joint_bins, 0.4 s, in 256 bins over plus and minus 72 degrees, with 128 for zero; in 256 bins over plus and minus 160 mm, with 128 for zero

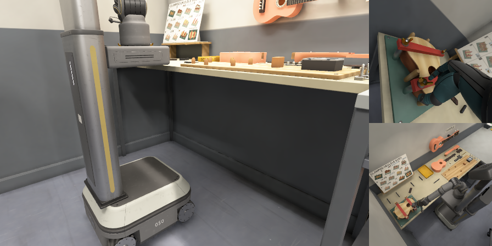R joints -76 31 -4 93 -39 31 66, 264 496 923, 1 0 -100, 79 61 0, 25, tips 12 13 104, 12 66 105, 5 36 62. Torso joints 526. Base. Camera -402 -930 877, 58 74 -32, 78 -62 -1

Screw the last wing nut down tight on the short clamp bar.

121 121 125 139 123 127 138 79 128 128 128 128 128 128 128 128 128 128 128 128 128
